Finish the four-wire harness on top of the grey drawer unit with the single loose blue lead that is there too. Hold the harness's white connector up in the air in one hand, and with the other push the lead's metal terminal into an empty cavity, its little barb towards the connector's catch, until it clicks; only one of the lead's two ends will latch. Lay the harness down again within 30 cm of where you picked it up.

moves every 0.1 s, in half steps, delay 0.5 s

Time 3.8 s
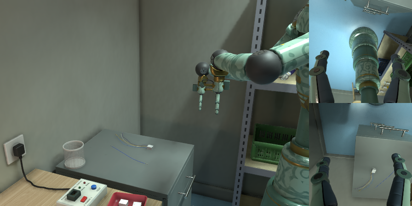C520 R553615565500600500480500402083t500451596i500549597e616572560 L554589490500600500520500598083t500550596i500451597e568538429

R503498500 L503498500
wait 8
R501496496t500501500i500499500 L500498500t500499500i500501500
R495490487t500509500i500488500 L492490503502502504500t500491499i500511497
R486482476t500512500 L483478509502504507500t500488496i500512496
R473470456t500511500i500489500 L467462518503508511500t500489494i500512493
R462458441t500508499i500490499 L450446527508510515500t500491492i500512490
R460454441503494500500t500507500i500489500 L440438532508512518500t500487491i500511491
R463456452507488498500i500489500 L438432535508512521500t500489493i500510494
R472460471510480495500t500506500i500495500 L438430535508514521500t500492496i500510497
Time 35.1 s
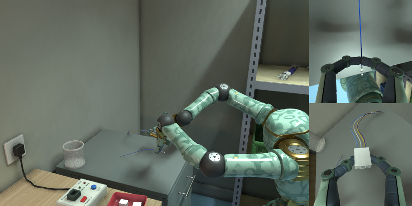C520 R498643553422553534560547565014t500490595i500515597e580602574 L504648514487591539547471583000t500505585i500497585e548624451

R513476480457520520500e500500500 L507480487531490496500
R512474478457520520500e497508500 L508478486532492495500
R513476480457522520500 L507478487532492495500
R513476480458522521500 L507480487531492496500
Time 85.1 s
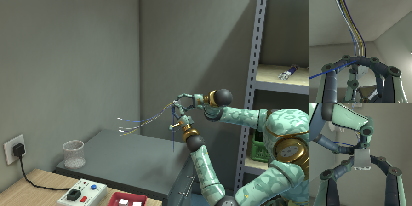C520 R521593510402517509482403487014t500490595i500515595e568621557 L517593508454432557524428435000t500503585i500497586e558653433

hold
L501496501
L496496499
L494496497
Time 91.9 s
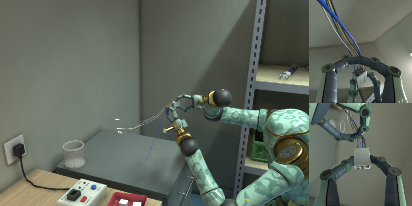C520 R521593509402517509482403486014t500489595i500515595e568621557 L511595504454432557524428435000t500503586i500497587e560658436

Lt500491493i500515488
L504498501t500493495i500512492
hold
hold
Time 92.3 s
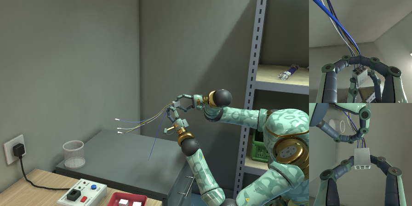C520 R521593509402517509482403486014t500490595i500515595e568621557 L512595505454432557524428435000t500503586i500497587e560657434

Lt500496496i500507494
Lt500504498i500498497
Lt500509498i500491497
Lt500510499i500490498
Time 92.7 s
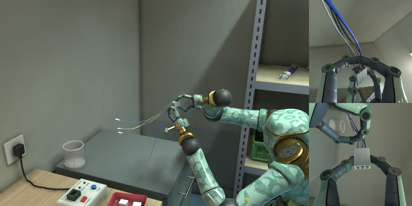C520 R521593509402517509482403486014t500490595i500515595e568621557 L513595505454432557524428435000t500503586i500497587e560657434

hold
Lt500503500
hold
hold
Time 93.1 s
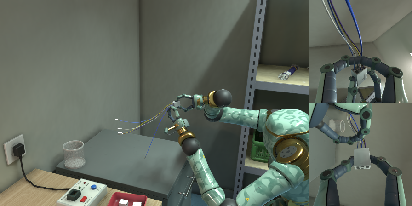C520 R521593509402517509482403486014t500489595i500515595e568621557 L512595505454432557524428435000t500505585i500496585e560657434

hold
hold
L504498501
L506502500
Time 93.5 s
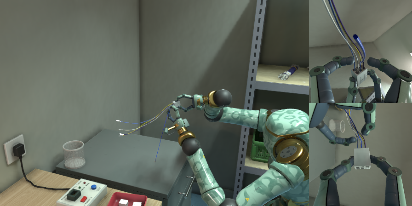C520 R521593509402517509482403486014t500489595i500515595e568621557 L512595505454432557524428435016t500514584i500487584e560657434

L508506497
L508510494
L507514490
L505518486
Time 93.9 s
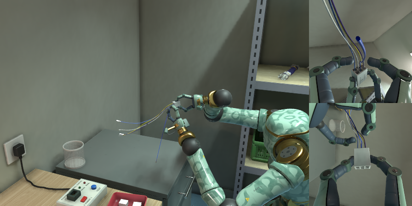C520 R521593509402517509482403486014t500490595i500515595e568621557 L513595505454432557524428435017t500514584i500486584e560657434

L508520483501500501500
L506520481
L502518483e541562574
L501512487e532544565
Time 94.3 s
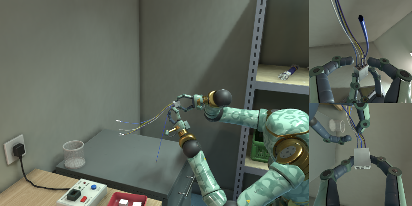C520 R521593509402517509482403486014t500490595i500515595e568621557 L513597503454432557524428435017t500514584i500486584e562660434

L503504494e515520536
Le503504514
Le500500506
Le499500504
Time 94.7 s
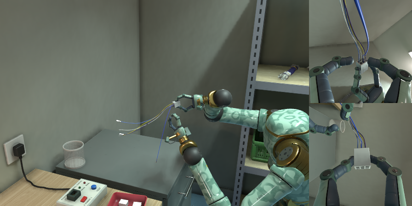C520 R521593509402517509482403486014t500490595i500515595e568621557 L513602499454432557525429434017t500514584i500486584e570672443

Le499500504
Le499500504
Le500500506
L504496498
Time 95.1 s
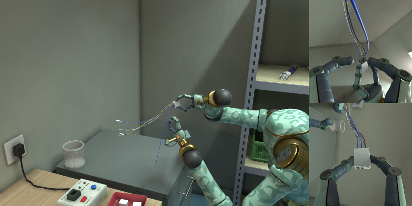C520 R521593509402517509482403486014t500490595i500515595e568621557 L513603499454431557525429434017t500514584i500486584e572674447

L512496490
R501500501 L519494477
R499504504496502499500 L532490456e512500449
R496510510489504498500 L545488440e527512459
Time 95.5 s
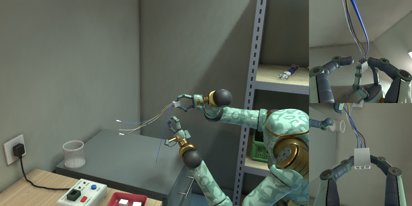C520 R521593509402517509482403486014t500490595i500515595e568621557 L513603499454431557525429434017t500514584i500486584e572674447

R494520519480506498500 L550488435e536518470
R490530526472510498500 L549488436e534514466
R484536529467512497500 L538490451e526506467
R481536532466512496500 L526492469e515500475
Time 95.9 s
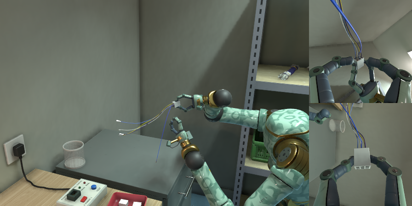C520 R521594510402518509481403488014t500490595i500515595e568621557 L517603493454432557525429434017t500514584i500486584e573674439

R483536533464512494500 L515494487
R486538533466512496500
R484538532465514497500
R483538533465514497500
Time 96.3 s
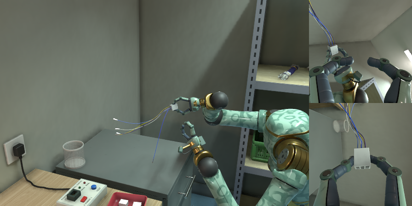C520 R518600515403522512479403508014t500490595i500515595e568628559 L526601480454432557525429434017t500514584i500486584e581677432

R483538533466512496500
R484536532466512496500
R484536532464512494500
R484538532466512496500
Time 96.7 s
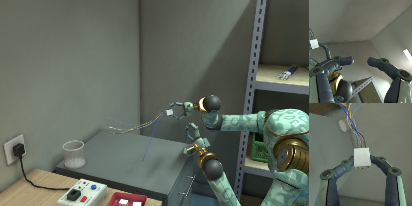C520 R514608521405528514478408532014t500490595i500515595e570635560 L527601478454432557525429434017t500514584i500486584e582677431

R483538533466512496500e516530507
R483536533465512497500e514526505
R484538532465512497500
R484538532466512496500
